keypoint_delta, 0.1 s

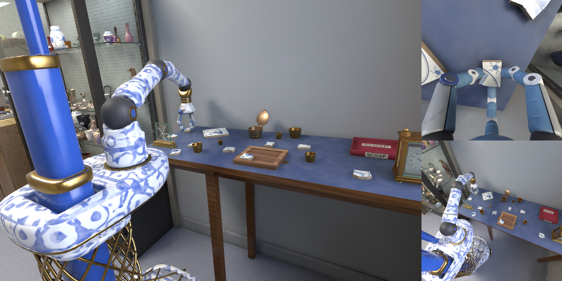R -158 378 1429, -1 100 0, -68 -1 73, 35, tips 0 -25 146, 22 13 146, -21 13 146. Base. Camera 399, -2 31 95, 100 8 0

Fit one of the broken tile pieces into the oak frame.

R505487495488500509510501489t500503499i496497498m503498499 B500500500
